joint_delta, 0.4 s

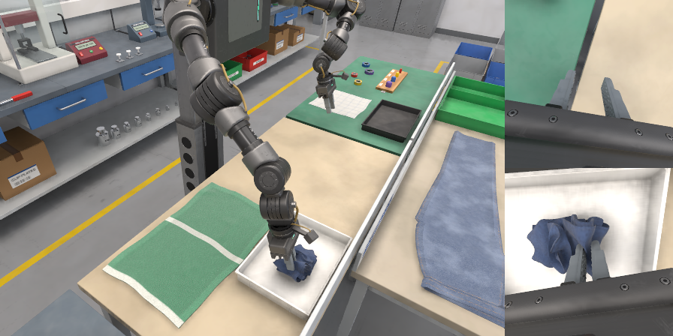R joints 71 38 -119 41 -33 16 -81, 638 -510 907, 28 5 -96, 17 -99 0, 9. L joints 74 45 -114 126 -62 -50 -11, 407 288 975, 34 3 -94, 9 -100 0, 40. Torso joints 944. Base. Camera 848 -1076 1692, -42 67 -61, 84 55 3

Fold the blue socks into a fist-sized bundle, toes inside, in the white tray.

R519518505547486475506495 L500499500500499500501500 B500500500
